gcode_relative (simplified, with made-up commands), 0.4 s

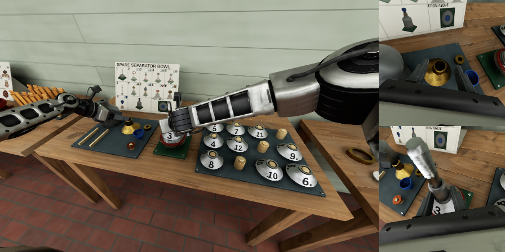R 508 187 114, 62 44 -65, 59 -81 1, 37. L 544 458 91, 67 -35 -65, -46 -89 1, 60. Camera 123 20 444, 75 18 -63, 23 -97 0

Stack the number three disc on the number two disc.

T1 G91 G1 X-0.2 Y0.0 Z-3.7 A0.0 B0.0 C0.0 S0.0
